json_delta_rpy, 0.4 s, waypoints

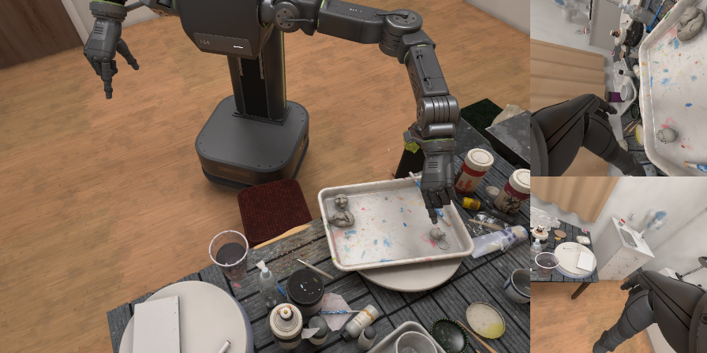R 558 2 426, 0 0 -100, 100 0 0, 61, tips 13 -11 103, 13 89 104, 5 36 63, -9 34 55, -18 33 50. L 496 691 178, 19 54 -82, -96 26 -5, 59, tips 13 10 103, 13 -87 105, 5 -36 63, -8 -34 55, -18 -32 50. Camera 1023 529 859, -56 -27 -78, -35 93 -8

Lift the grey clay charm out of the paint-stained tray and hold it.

{"right": {"position": {"x": -0.2, "y": 0.3, "z": -0.3}, "rotation": {"roll": 0.1, "pitch": -0.1, "yaw": 0.0}, "thumb": {"thumb_x": -0.2, "thumb_y": 0.3, "thumb_z": 0.1}, "index": {"index_x": -0.1, "index_y": 0.2, "index_z": 0.2}, "middle": {"middle_x": -0.2, "middle_y": -0.1, "middle_z": 0.2}, "ring": {"ring_x": -0.1, "ring_y": -0.7, "ring_z": 0.7}, "little": {"little_x": 0.5, "little_y": -0.1, "little_z": 0.1}}, "left": {"position": {"x": -2.0, "y": -0.6, "z": -18.0}, "grip": 0.40, "thumb": {"thumb_x": 0.1, "thumb_y": -19.4, "thumb_z": 1.0}, "index": {"index_x": 0.0, "index_y": 18.4, "index_z": 0.3}, "middle": {"middle_x": -0.2, "middle_y": 0.1, "middle_z": 0.3}, "ring": {"ring_x": 0.0, "ring_y": -0.1, "ring_z": -0.1}, "little": {"little_x": 0.2, "little_y": 0.1, "little_z": 0.0}}}
